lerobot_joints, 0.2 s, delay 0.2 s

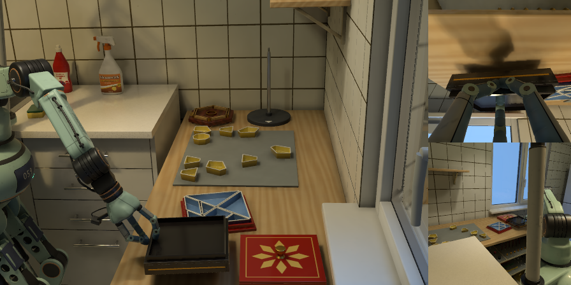R joints 41 62 60 42 36 -131, 604 -432 76, 50 0 -86, 43 87 25, 8, tips 0 -6 145, 7 1 146, -20 13 147. Torso joints 294. Base. Camera 950 -1662 876, -11 92 -38, 99 10 -4
{"j1.pos": 40.6, "j2.pos": 62.1, "j3.pos": 60.0, "j4.pos": 41.6, "j5.pos": 35.6, "j6.pos": -130.6, "grip.pos": 6, "thumb_x.pos": 0.0, "thumb_y.pos": -5.5, "thumb_z.pos": 145.3, "index_x.pos": 7.3, "index_y.pos": 1.5, "index_z.pos": 145.8, "middle_x.pos": -19.9, "middle_y.pos": 13.0, "middle_z.pos": 147.1, "t1.pos": 293.6, "forward.pos": 0.0, "left.pos": 0.0, "turn_left.pos": 0.0}

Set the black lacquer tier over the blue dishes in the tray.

{"j1.pos": 40.0, "j2.pos": 58.5, "j3.pos": 63.2, "j4.pos": 42.4, "j5.pos": 35.7, "j6.pos": -130.9, "grip.pos": 7, "thumb_x.pos": 0.0, "thumb_y.pos": 11.4, "thumb_z.pos": 134.3, "index_x.pos": -16.9, "index_y.pos": -10.0, "index_z.pos": 127.4, "middle_x.pos": 5.8, "middle_y.pos": -3.0, "middle_z.pos": 130.4, "t1.pos": 293.7, "forward.pos": 0.0, "left.pos": 0.0, "turn_left.pos": 0.0}
